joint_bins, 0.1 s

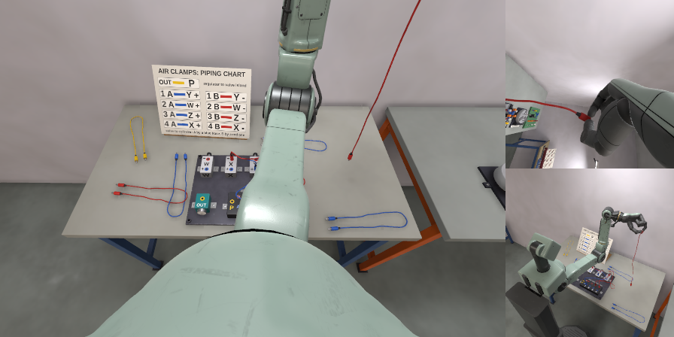R joints 11 74 97 -65 -96 -56, 592 -340 741, -35 -85 -39, 84 -47 26, 1, tips 23 41 129, 25 68 130, 8 54 75, -13 52 67. Torso joints 702. Base. Head 0 56. Camera 101 0 810, 56 0 -83, 0 -100 0

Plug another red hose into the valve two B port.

128 128 128 128 128 128 0 128 128 128 128 128 128 128 128 128 128 128 128 128 128 128 128 128 128
